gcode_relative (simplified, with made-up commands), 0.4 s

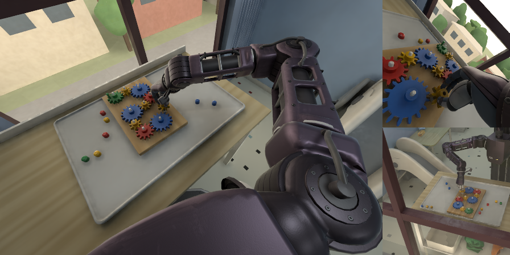R 489 -79 77, 0 0 -100, 88 47 0, 15, tips 13 25 104, 20 52 105, 5 53 105, -8 36 47, -18 35 43. Base. Camera 113 -30 495, 47 -21 -86, -41 -91 0

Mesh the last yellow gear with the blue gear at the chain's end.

G91 G1 X0.2 Y0.5 Z-15.9 A0.0 B0.0 C0.0 S0.2
